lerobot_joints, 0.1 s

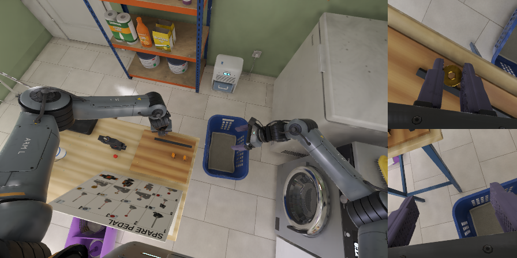R joints 50 40 -72 75 -57 12 -149, 498 -137 94, -3 65 -76, 99 -8 -11, 94. L joints 73 35 -110 89 -63 -22 -18, 466 238 54, 9 13 -99, 31 -94 -10, 24. Torso joints 537. Base. Camera 215 13 844, 35 8 -93, 23 -97 0
{"right_j1.pos": 50.5, "right_j2.pos": 39.7, "right_j3.pos": -71.9, "right_j4.pos": 75.2, "right_j5.pos": -57.0, "right_j6.pos": 11.9, "right_j7.pos": -148.5, "right_grip.pos": 100, "left_j1.pos": 72.8, "left_j2.pos": 34.8, "left_j3.pos": -110.0, "left_j4.pos": 88.8, "left_j5.pos": -62.7, "left_j6.pos": -22.3, "left_j7.pos": -18.1, "left_grip.pos": 26, "t1.pos": 537.1, "forward.pos": 0.0, "left.pos": 0.0, "turn_left.pos": 0.0}

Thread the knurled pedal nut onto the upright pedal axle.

{"right_j1.pos": 50.5, "right_j2.pos": 39.7, "right_j3.pos": -71.9, "right_j4.pos": 75.2, "right_j5.pos": -57.0, "right_j6.pos": 11.9, "right_j7.pos": -148.5, "right_grip.pos": 100, "left_j1.pos": 73.4, "left_j2.pos": 39.4, "left_j3.pos": -109.0, "left_j4.pos": 95.0, "left_j5.pos": -66.6, "left_j6.pos": -26.6, "left_j7.pos": -7.6, "left_grip.pos": 17, "t1.pos": 537.1, "forward.pos": 0.0, "left.pos": 0.0, "turn_left.pos": 0.0}
